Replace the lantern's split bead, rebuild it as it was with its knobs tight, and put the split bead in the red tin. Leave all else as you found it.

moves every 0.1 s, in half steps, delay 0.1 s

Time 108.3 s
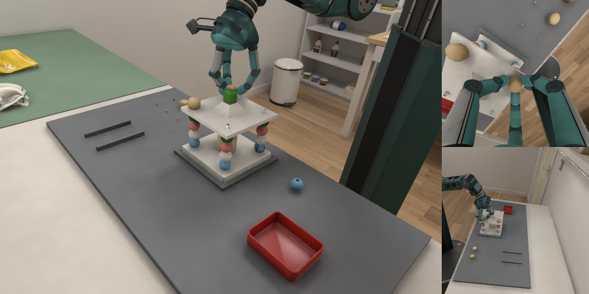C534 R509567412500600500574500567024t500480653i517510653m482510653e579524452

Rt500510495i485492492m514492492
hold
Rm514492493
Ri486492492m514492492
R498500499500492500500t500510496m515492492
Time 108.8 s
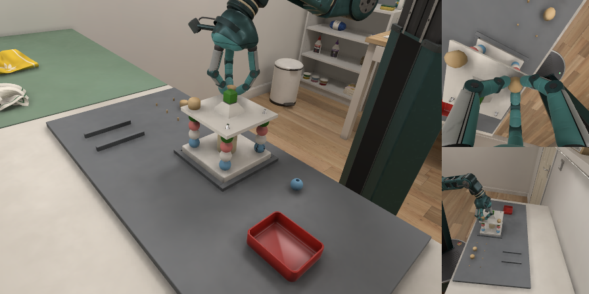C534 R509568412500600500578500562020t500481651i516509652m484509652e580524452

R500500500500478500500i485491492
R500500500500442500500t500510495i485491491m515492491
R500500500500406500500t500511495i484491491m517491491
R500500500500388500500i483490490
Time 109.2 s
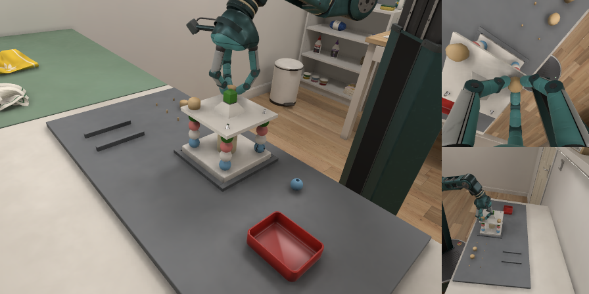C534 R509568412500600500565500576020t500481651i516509652m484509652e579524452

R500500500500382500500t500513494i481489489m518490490
R500500500500382500500
R500500500500388500500t500510495i486492492m514492492
R500498500500410500500t500503499i495497498m505497498
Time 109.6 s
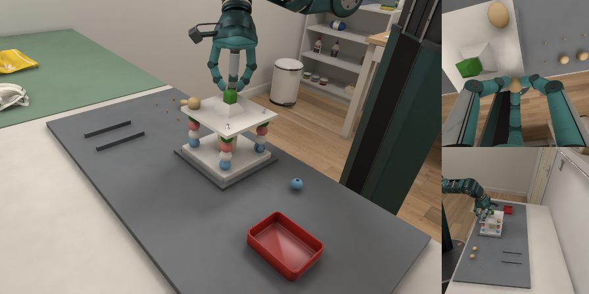C534 R509568412500600500489500599020t500482651i515509652m484509652e569522450

R500498500501440498500t500499500i501500500m499500500
R500500500501486498500t500499500i501501500
R499500502500530500500t500498500i501501500m499501500
R499500502500574500500t500498500i502501500m499501500
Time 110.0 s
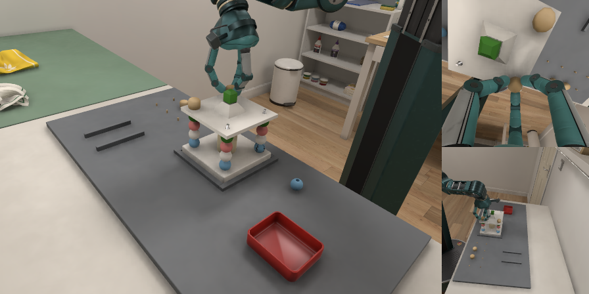C534 R509567412500600500448500586023t500480652i517510652m482510652e561520448

R500500500502602501500t500495500i505503500m496503500
R502500501500614500500t500495500i505503500m495503500
R503500499499616502500t500502500i498499500m502499500
R501500498499618502500t500503500
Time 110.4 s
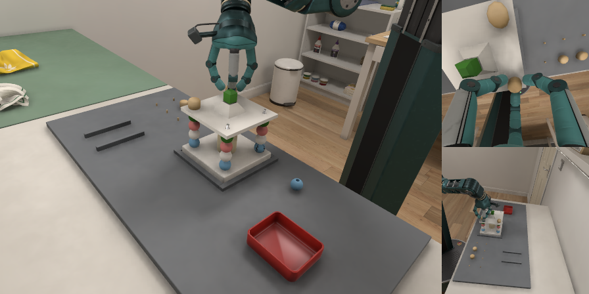C534 R508568412500600501510499600032t500475652i521512652m479512652e571523451

R501500498499612502500
R501498498499578502500t500503501i496498500m504498500
R499498497499540502500t500503501m499500500
R498500499500508500500t500504500i501500500m499500500
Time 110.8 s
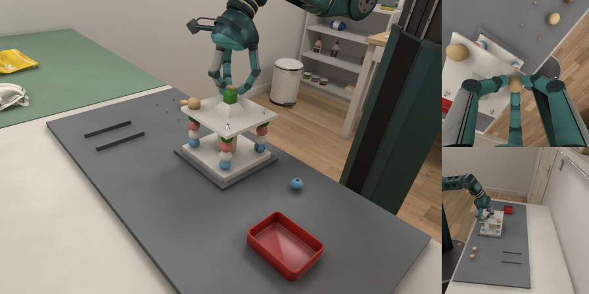C534 R509567412500600500574500567025t500479652i517510652m482510653e580524452

R500502500500484500500t500503499i495497498m505497498
R501502503501442498500t500507496i488493494m513492494
R502502501501406498500t500509495i485491492m516491492
R500500500500386500500t500510495i485491492
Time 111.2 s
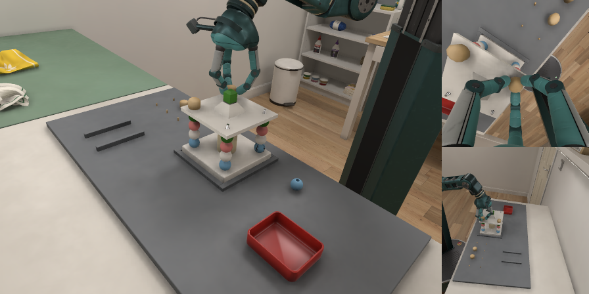C534 R509567412500600500566500575021t500481652i516509652m483510652e579524452

R499500502500382500500t500512494i484490490m516491491
R499500502500382500500t500513494i482489489m518490490
R499500502500386500500t500510495i485491492m514492492
R499500502500410500500t500503499i495497498m505497498
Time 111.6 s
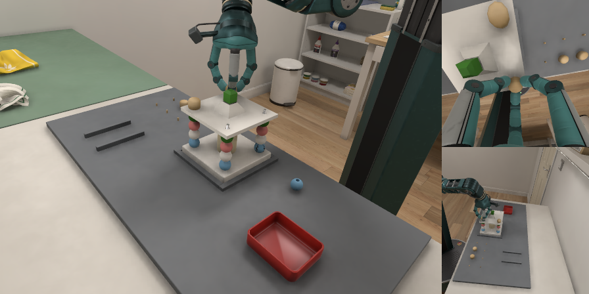C534 R509568412500600500490500599020t500482651i515509652m484509652e569522450

R498500499499442497500t500499500i501500500m499500500
R500500500501488498500t500499500i501501500m499501500
R500500500500526500500t500498500i502501500m499501500
R499500502500554500500t500498500i502501500m498501500
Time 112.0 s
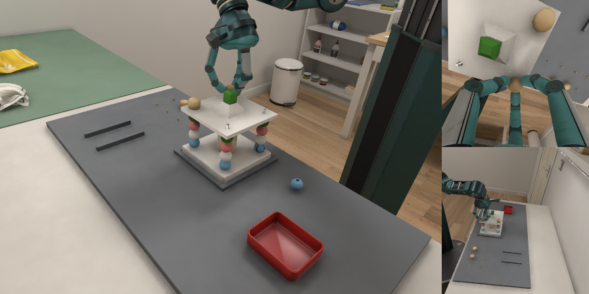C534 R509567412500600500449500586023t500480652i517510652m482510652e561520448

R499500502500568500500t500501500i498499499m502499499
R500500500500574500500t500506498i491495496m508495496
R501500498500570500500t500511496i485492493m514492493
R500500500499550502500t500515493i482490490m518489490
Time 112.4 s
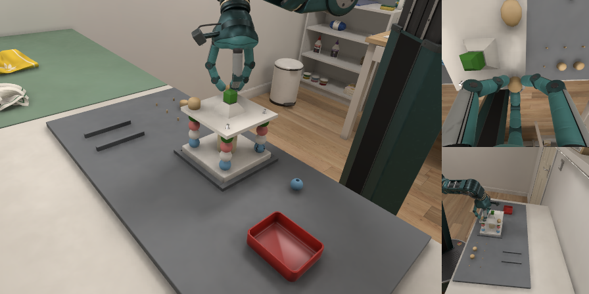C534 R509567412500600500491500600023t500480652i516509651m483510651e568522450

R500500500499528502500t500515493i482490490m518489490
R500500500500506500500t500512494i485492492m515491492
R500500500500486500500t500509496i488493494m512493494
R500500500502452501500
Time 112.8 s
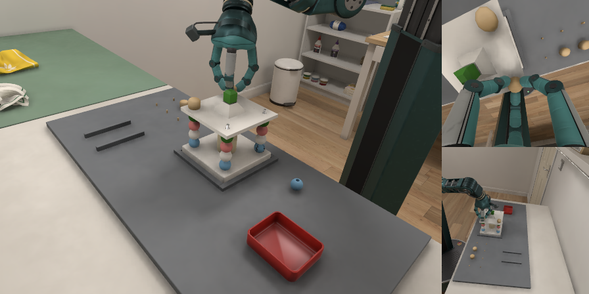C534 R509567412500600500515500599020t500481651i515509651m484509651e572523451

R500500500502422501500
R500500500500408500500
R498498499498412499500t500511495i486491492m512493494
R499494497501442498500t500513494i483490490m514492493
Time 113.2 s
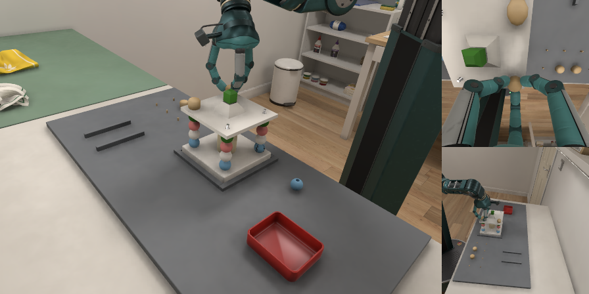C534 R509567412499600500469500595020t500481652i516509652m485509651e565521449

R501488498501476498500t500515493i483490490m517490491
Rm517490490
Ri485491491m517489490
hold
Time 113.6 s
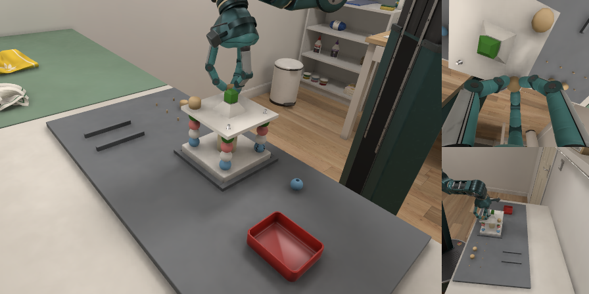C534 R508566412500600500446500584019t500480652i514508651m484509651e561519448

Rt500513494i488492493m514491492
R500498500t500510495i491494495m511492494
R498494499500504500500i491494495m511492494
R500486500500510500500i491494495m511492494
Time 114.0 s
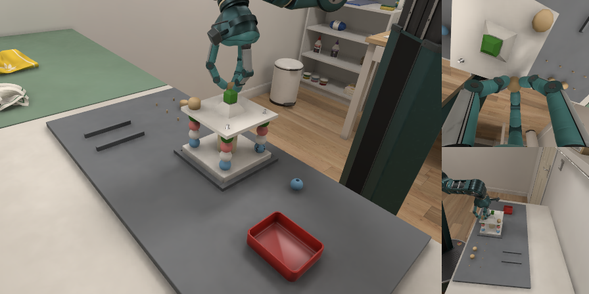C534 R509566412500600500446500584019t500480652i514508651m484509651e561519448

R497480505500514500500t500511495i491494495m511492494
R493480515500514500500i491494495m511492494
R481496531500512500500i491494495m511491494
R473518545501510498500i491494495m511491494
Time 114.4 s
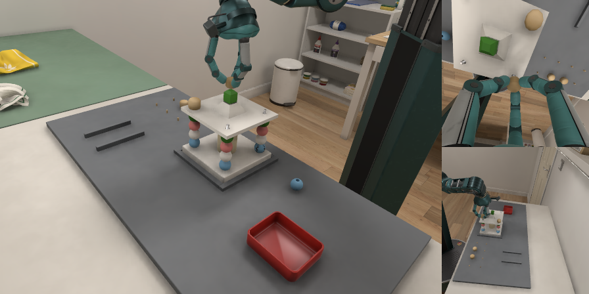C534 R508562413500600500453500588019t500480652i514508651m484509651e561520448

R466540555501514498500i491494495m511491494
R463556560500520500500i492494495m511491493
R463568560499522502500t500512495i491493495m512490493
R468572556501522503500t500513494i489492494m514489492
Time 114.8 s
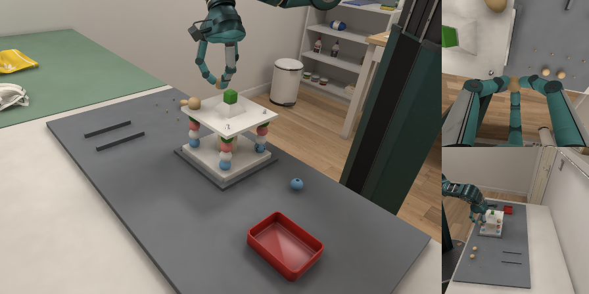C534 R501569424501600500462501593020t500480652i514508651m484509651e559519452

R476570542502520501500t500515493i487491492m515488490
R484564526502518501500t500516492i486490491m516487489
R492548512499512502500i486490491m516487489
R497530505499508502500i486490492m516487490
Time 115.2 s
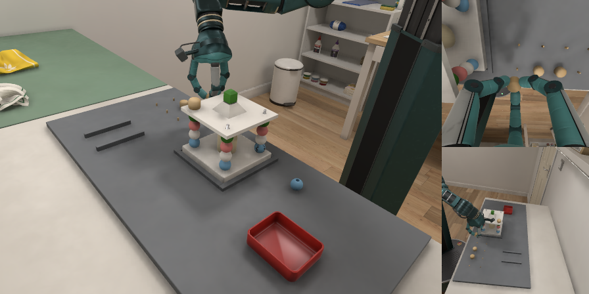C534 R496584433501600500476500597019t500481652i514508651m484509651e557519455

R499514502t500513494i489492494m513489492
Rt500511495i492493496m510490494
Ri492493495m510490494
Ri492493495m510490494
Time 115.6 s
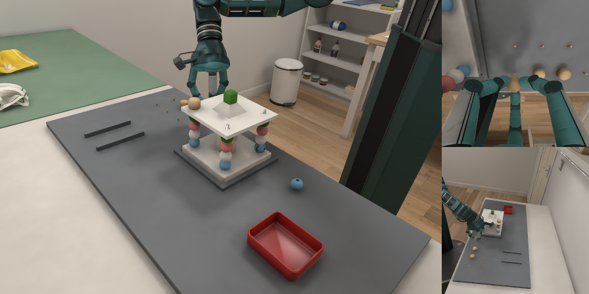C534 R496588434500600500480500598019t500480652i514508651m484509651e557519455

Ri492493495m510490494
R500508500i492493495m510489494
R500518500i492493496m510489494
R500530500i492493496m510489494
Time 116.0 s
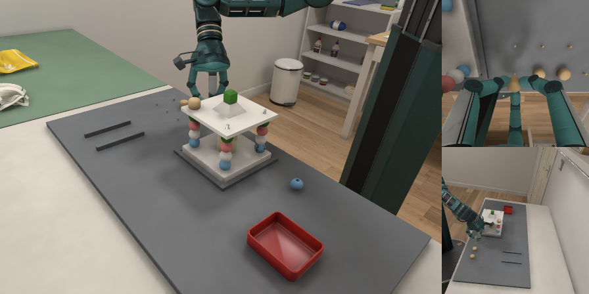C534 R496588434500600500480500598019t500480652i514508651m484509651e557519455

R498536499i492493496m510489494
R498534499i492493496m510489494
R497526501t500509496i494495496m508492495
R500518500t500503499i498498499m503497499
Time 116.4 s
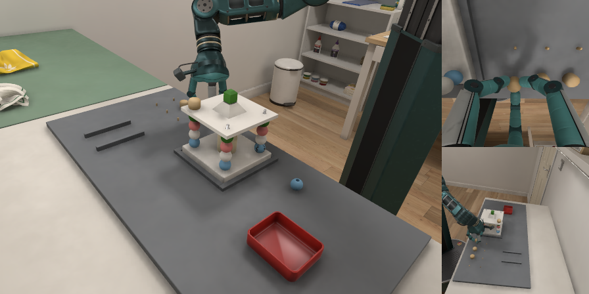C534 R496595434500600500480500598020t500480652i514508651m484509651e555518455

R500512500t500499500i501500500m499500500
Rt500499500i501501500
Rt500498500i502501500m499501500
Rt500498500i502501500m498501500
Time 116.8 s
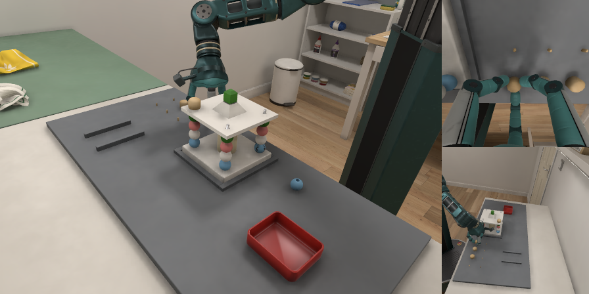C534 R495598434500600500480500598023t500478652i515509652m482510652e554517455

Rt500494500i506504500m495503500
Ri507504501m495503500
Ri506504501
R502496501m497501500
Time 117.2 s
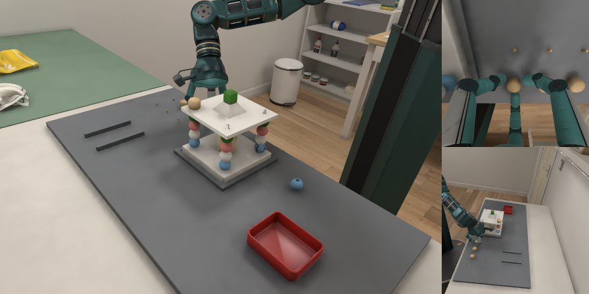C534 R495598434500600500480500598035t500473652i521512652m478513652e554517455

R500492500501500498500i502501500
R500486500
R498476499
R501460498500508500500
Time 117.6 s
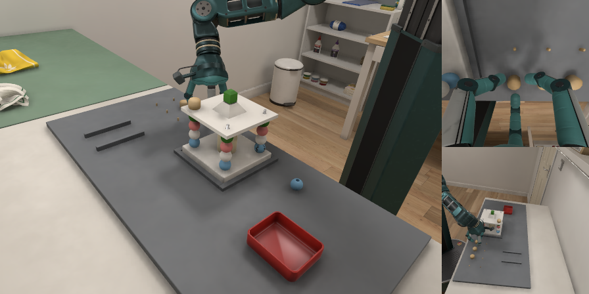C534 R495596434501600500480500598039t500472652i524514652m476514652e554517455

R500442496500520500500
R501430489500532500500
R498426481500536500500
R496428470500536500500
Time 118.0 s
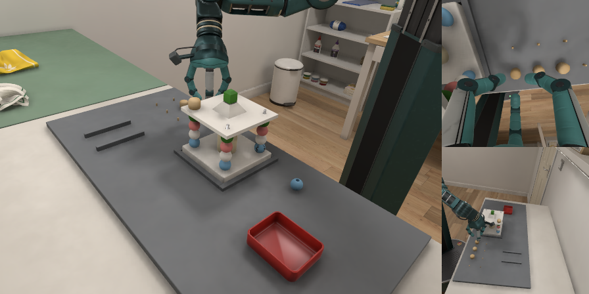C534 R495583432500600500496500600039t500472652i524514652m476514652e559519455

R493432459500538500500
R490438449500538500500
R492446441500538500500
R491454434500538500500
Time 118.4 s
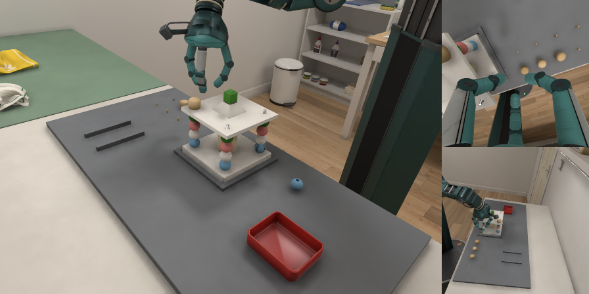C534 R494569423500600500522500598039t500472652i524514652m476514652e562520453

R491462430500538500500
R488468426500538500500
R487474423500538500500
R488486426500536500500
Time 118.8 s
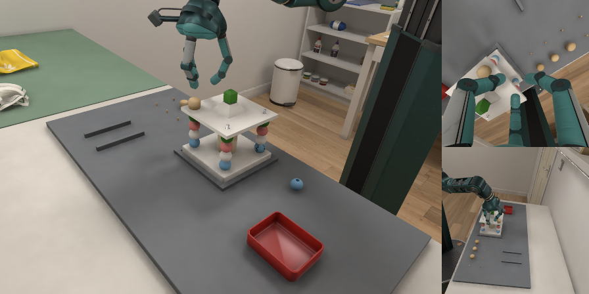C534 R491562409500600500548499588039t500472652i524514652m476514652e560519447

R490500431498532499500
R493518448498528499500
R496530470499524502500
R500532487499516502500t500506500i495497500m504498500
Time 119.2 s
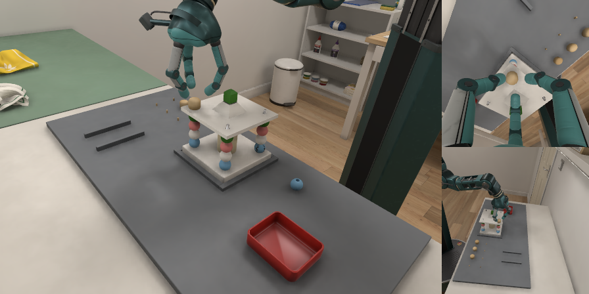C534 R489563396501600500566499575039t500472652i524514652m476514652e557517440

R500524496t500511500i491495500m509495500
R500516500500502500500t500502499i496498499m503498499
R499512502t500509496i488493494m512493495
R502510501t500503500i497498500m502499500
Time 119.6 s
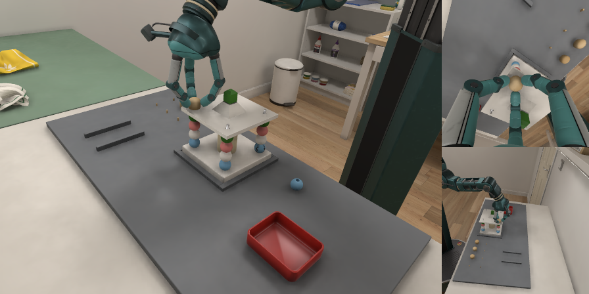C534 R489568395501600500570500571025t500479652i518510652m481511651e558517440

Rt500501502i503502502m497502502
Rt500501499i495497498m505497498
Rt500509495i484491491m515491492
Rt500516491i478487486m522487487
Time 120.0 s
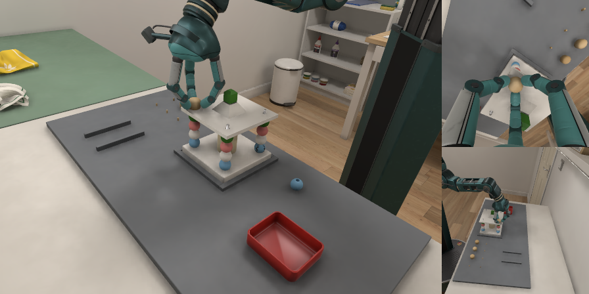C534 R489568395500600500570500571022t500481652i517510652m483510651e559517440

R499500502500496500500t500514493i481489488m519489489
R499500502500492500500i482489489m517490490
R501500503500464500500t500512494
R501500503500424500500i483490490m516490490
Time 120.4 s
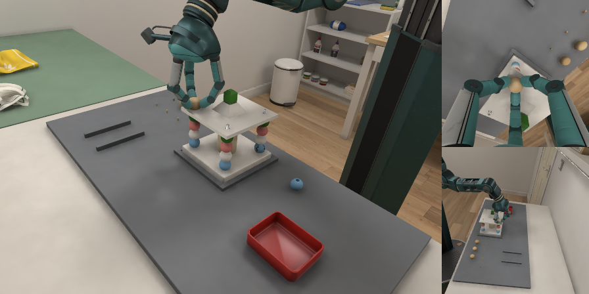C534 R489569395500600500566500575020t500482651i516509651m484509651e558517440

R499500502501394498500t500511494m516491491
R499500502501384498500
R499498502500382500500
R499498502498380499500
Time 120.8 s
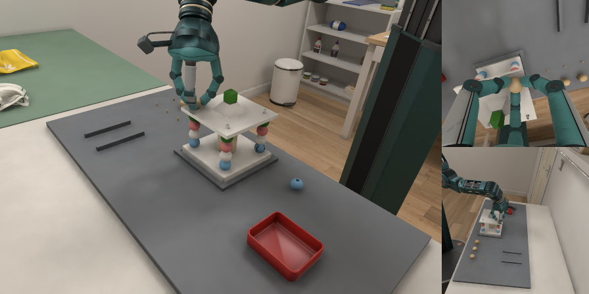C534 R489569395500600501499499600020t500482650i516509651m484509651e551514439

R499500502499380497500
R499498502501382498500t500510496i485490491m514491492
R500498500500400500500t500505498i492495496m507496496
R500498500501426498500t500499500i500500501m500500501
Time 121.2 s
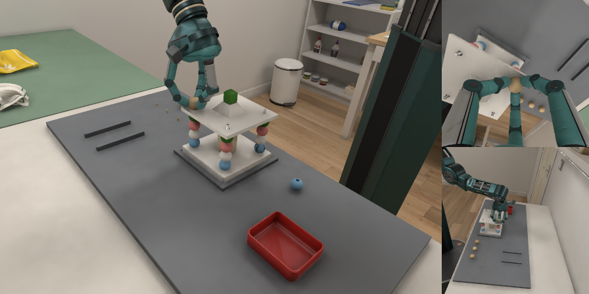C534 R489569395499600501426499567020t500482650i516509651m484509651e538504434

R500498500501468498500i501500500m499500500
R500500500500512500500t500498500i501501500m499501500
R499500502500556500500t500498500i501501499m499501499
R499500502500592500500t500498500i502501500m498501500
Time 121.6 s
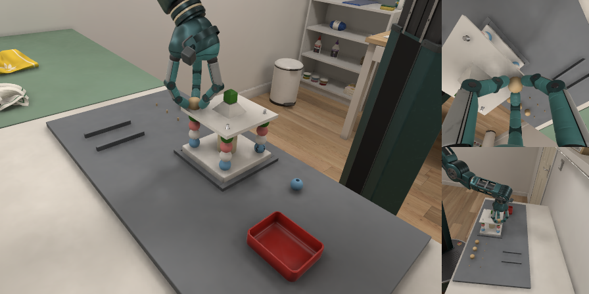C534 R489568395500600501418500557024t500479651i518510652m482510651e534499431

R500500500500612500500m498501500
R502500501500616500500i501501500
R502500501500616500500t500499500i502501500
R503500499499618502500t500496502i502501501m498501501
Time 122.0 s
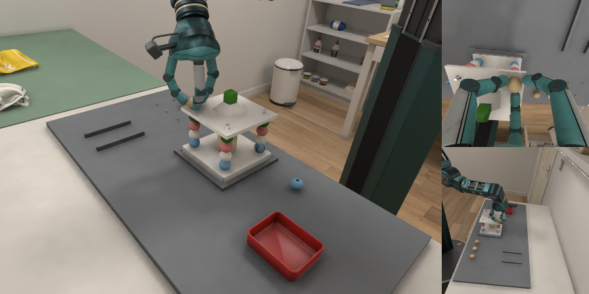C534 R489568395501600501481499598028t500478651i519511651m480511651e544510438

R503500499499618502500t500501502i498499501m502499501
R501500498499616502500
R501500498497592501500t500504500i496498500
R501500498497556501500t500505500i496498500m504498500
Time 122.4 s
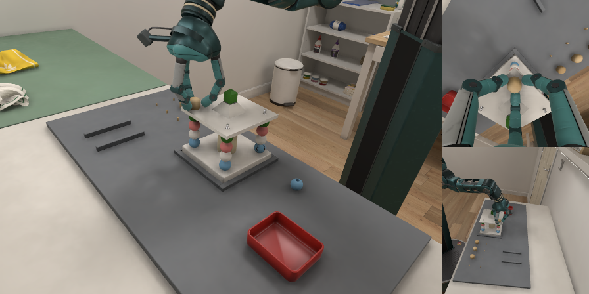C534 R489568395500600500560500580027t500478653i518511652m481511652e556517440

R500500500500520500500t500501500i499499500m501500500
R500502500500494500500t500506497i492495496m508496496
R500502500503458499500t500510495i487493493m513493493
R502502501503420499500t500510495i486492492m514492493
